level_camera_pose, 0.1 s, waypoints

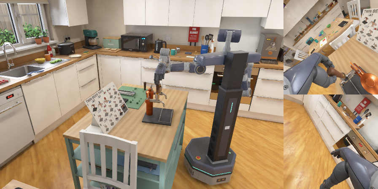R 1066 765 2049, 0 100 0, -21 0 98, 96, tips 15 -12 123, 21 106 124, 4 106 125, -13 107 122, -28 104 102. L 120 533 1378, 0 100 -2, 37 2 93, 22, tips 15 -27 125, 24 -64 126, 7 -64 126, -10 -42 56, -22 -42 51. Base. Camera 877, 0 42 91, 100 0 0
R767691762500600500479500598096t500500500i500500500m500500500r500500500l500500500 L530633594500600498537502593022t500500500i500500500m500500500r500500500l500500500 B500500500

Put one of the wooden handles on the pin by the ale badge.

L530633595500600498537501593014t500498500i500501499m500501499r499500500l501501501 B500500499
